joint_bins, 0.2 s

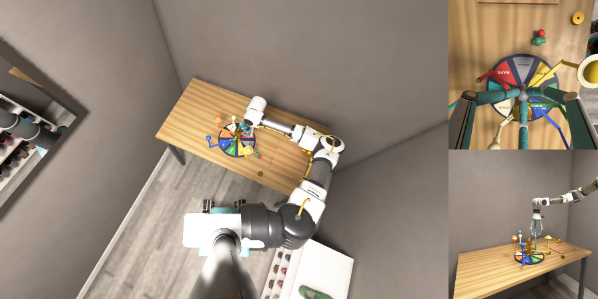R joints 68 40 -87 102 71 -80 -64, 565 -149 949, 2 4 -100, -60 80 2, 13, tips 0 -14 198, 11 5 199, -11 7 199. Torso joints 527. Base. Camera 29 -9 2026, 36 1 -93, 1 -100 0

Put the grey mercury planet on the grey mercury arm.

130 126 128 127 130 124 129 0 128 118 131 141 137 134 116 135 133 128 128 128 128
